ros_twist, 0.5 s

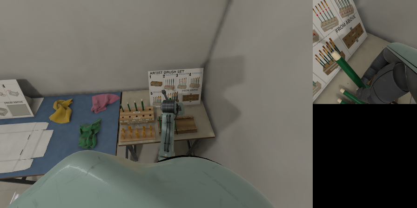R 532 287 912, 5 47 -88, 80 -54 -25, 1, tips 19 42 148, 21 69 150, 8 53 76, -13 51 68. Base. Head 40 54. Camera 86 46 1677, 45 37 -81, 64 -77 0

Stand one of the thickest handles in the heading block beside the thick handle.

twist: {linear: {x: -0.043, y: 0.104, z: 0.065}, angular: {x: 0.40, y: -0.52, z: -0.11}}
gripper: {position: 0.000}
thumb: {thumb_x: 0.000, thumb_y: 0.000, thumb_z: 0.000}
index: {index_x: 0.000, index_y: 0.000, index_z: 0.000}
middle: {middle_x: 0.000, middle_y: 0.000, middle_z: 0.000}
ring: {ring_x: 0.000, ring_y: 0.000, ring_z: 0.000}
cmd_vel: {linear: {x: 0.000, y: 0.000}, angular: {z: 0.000}}
head: {pan: 0.00, tilt: 0.00}
